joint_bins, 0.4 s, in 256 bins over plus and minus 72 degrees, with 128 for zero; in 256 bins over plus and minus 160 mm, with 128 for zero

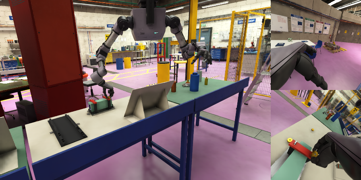R joints -27 38 99 69 -88 -120, 157 -398 128, 0 -1 -100, -50 87 -1, 17, tips 14 30 124, 22 63 126, 5 62 125, -11 40 60, -27 38 54. L joints -18 30 132 29 -41 52, 459 261 427, 40 -63 -66, -92 -32 -24, 96, tips 15 12 123, 26 -105 124, 5 -106 125, -16 -106 122, -40 -102 103. Torso joints 764. Base. Camera 1521 -316 569, -95 11 -28, 13 99 -4

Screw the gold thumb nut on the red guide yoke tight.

101 144 135 156 198 180 6 129 130 126 128 126 127 128 126 127 128 129 127 128 129 126 128 128 128 128 128 128 255 128 128 128 128 128 128 128 128 128 128 128 128 128 128 128 128 128 128 128
